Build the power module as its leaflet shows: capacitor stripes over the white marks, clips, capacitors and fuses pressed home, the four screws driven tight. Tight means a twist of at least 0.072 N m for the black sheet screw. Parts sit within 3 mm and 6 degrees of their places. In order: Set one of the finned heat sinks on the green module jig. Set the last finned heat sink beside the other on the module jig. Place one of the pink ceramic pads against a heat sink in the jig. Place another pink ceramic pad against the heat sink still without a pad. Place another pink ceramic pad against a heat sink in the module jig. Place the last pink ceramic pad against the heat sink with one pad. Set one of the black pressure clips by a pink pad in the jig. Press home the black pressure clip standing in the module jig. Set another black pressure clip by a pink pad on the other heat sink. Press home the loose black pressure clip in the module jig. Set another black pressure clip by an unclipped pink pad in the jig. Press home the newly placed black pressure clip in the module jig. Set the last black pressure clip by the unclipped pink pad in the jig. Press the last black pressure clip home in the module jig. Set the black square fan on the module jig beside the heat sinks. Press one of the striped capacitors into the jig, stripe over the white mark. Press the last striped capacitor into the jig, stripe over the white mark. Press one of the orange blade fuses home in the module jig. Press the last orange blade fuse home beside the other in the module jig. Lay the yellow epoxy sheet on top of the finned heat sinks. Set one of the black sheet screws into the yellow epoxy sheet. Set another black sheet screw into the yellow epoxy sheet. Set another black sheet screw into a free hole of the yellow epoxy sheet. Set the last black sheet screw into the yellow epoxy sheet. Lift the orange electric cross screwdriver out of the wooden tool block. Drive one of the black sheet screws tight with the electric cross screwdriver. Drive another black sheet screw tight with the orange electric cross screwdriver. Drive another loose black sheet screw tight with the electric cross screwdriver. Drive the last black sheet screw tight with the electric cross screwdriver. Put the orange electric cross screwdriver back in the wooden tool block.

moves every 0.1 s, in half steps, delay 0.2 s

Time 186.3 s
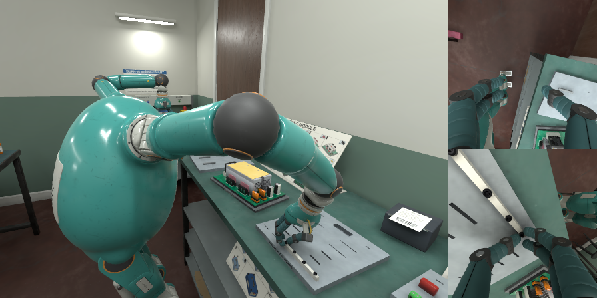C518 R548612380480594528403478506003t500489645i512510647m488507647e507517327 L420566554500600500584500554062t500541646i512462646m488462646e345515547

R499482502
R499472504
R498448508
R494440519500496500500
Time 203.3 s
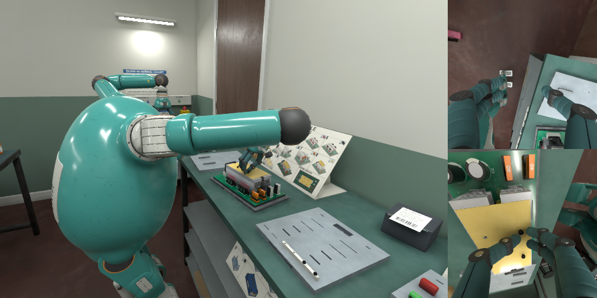C518 R528593464469594512417479448008t500489644i512514647m488514646e541528383 L420566554500600500584500554062t500541646i512462646m488462646e345515547

R511486464500506500500i500501500
R516500442500510500500i500501500
R519508424500514500500t500499500
R524512407500518500500m500501501
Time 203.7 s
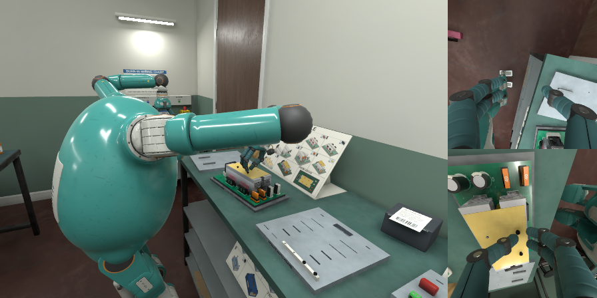C518 R529589459470594512416480449012t500485645i512514647m488514646e540526378 L420566554500600500584500554062t500541646i512462646m488462646e345515547

R529514392499520502500
R532514382499520502500e449482394
R533516380500522500500e440478402
R531516380500522500500e437482412
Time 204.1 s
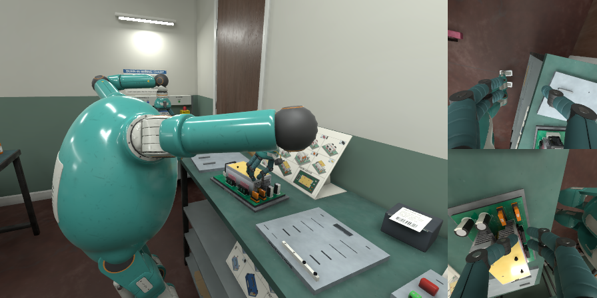C518 R535591439471594516410479461014t500484645i512515647m488515647e534525357 L420566554500600500584500554062t500541646i512462646m488462646e345515547

R533516380499522502500e434478423
R532518382499522502500
R534514383500520500500
R533514380500520500500
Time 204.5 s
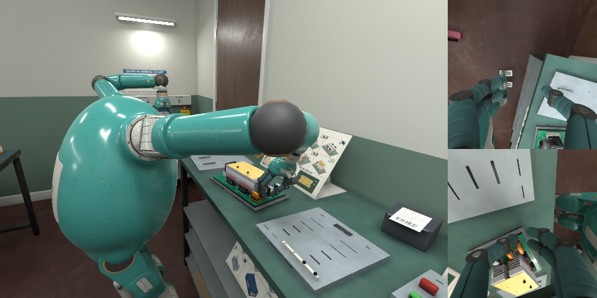C518 R542595412474594521405479477014t500484645i512515647m488515647e520520338 L420566554500600500584500554062t500541646i512462646m488462646e345515547

R532516382500522500500
R530516388499522502500
R529514398498518501500
R524512415498514499500
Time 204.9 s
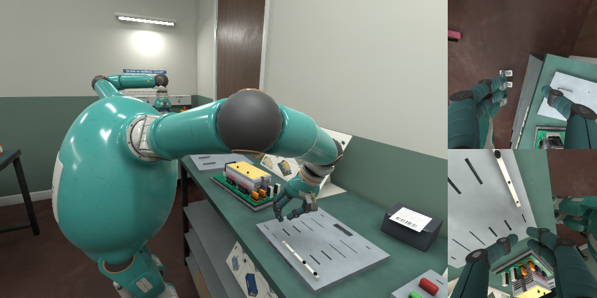C518 R549598386477594526403479492014t500484645i512515647m488515647e507516327 L420566554500600500584500554062t500541646i512462646m488462646e345515547

R517512436500512500500
R512520455500508500500
R508532475498504499500
R504530489
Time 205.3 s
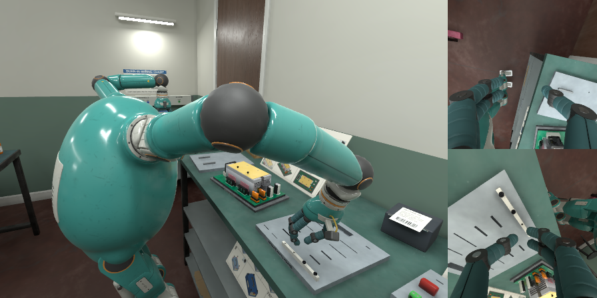C518 R554601366480594528403478504014t500484645i512515647m488515647e503514325 L420566554500600500584500554062t500541646i512462646m488462646e345515547

hold
R500502500
hold
hold
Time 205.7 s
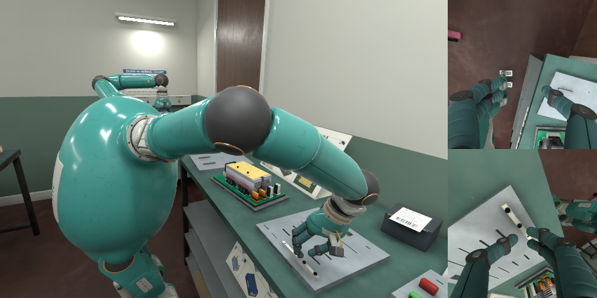C518 R555606363480594528403478506014t500484645i512515647m488515647e504515325 L420566554500600500584500554062t500541646i512462646m488462646e345515547

R500516500t500499501i500501500
R498530499
R498530499
R500522500
